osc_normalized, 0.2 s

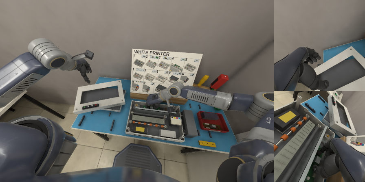R 414 -49 844, 2 -7 -100, 0 100 -7, 20, tips 15 23 124, 16 71 125, 6 44 74, -10 40 66, -22 40 58. L 442 336 1072, 4 -4 -100, -92 -38 -2, 68, tips 15 -5 124, 21 -88 126, 3 -88 126, -12 -88 122, -27 -90 109. Base. Camera 107 12 1431, 59 9 -80, 15 -99 0

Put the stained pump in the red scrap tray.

[0.000, 0.002, 0.141, 0.000, 0.000, 0.000, 0.19, -0.001, -0.097, 0.000, 0.001, 0.102, 0.000, 0.000, 0.000, 0.000, 0.000, 0.000, 0.000, 0.004, -0.003, 0.007, 0.000, 0.000, 0.000, 0.000, 0.000, 0.000, -0.42, 0.000, 0.000, 0.000, 0.000, 0.000, 0.000, 0.000, 0.000, 0.000, 0.000, 0.000, 0.000, 0.000, 0.000, 0.000, 0.000, 0.000, 0.000]
